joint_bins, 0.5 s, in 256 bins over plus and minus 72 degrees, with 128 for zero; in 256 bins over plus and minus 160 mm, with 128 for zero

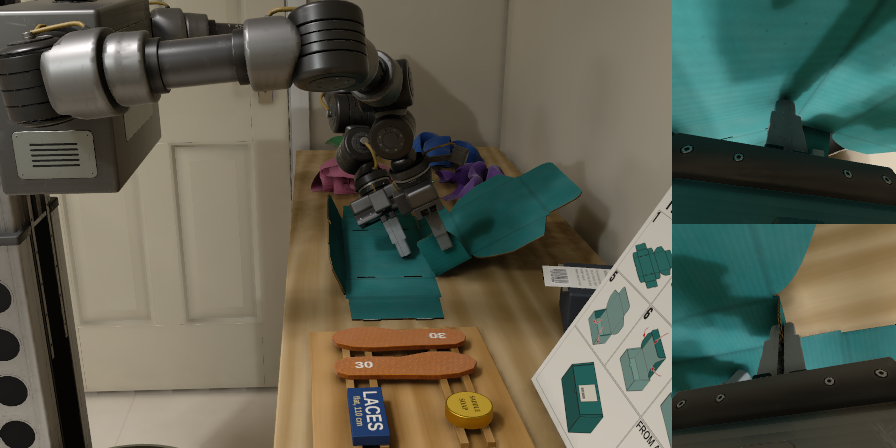R joints 98 7 -115 84 -62 -14 -12, 641 -80 70, 43 0 -90, -2 -100 0, 3. L joints 88 19 -119 97 -23 -18 63, 585 8 18, 37 -51 -77, 90 1 43, 0. Torso joints 692. Base. Camera 423 -1281 538, 3 94 -34, 100 -3 -1

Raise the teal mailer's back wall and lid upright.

126 130 128 147 124 113 144 8 127 128 127 131 131 121 125 0 128 128 128 128
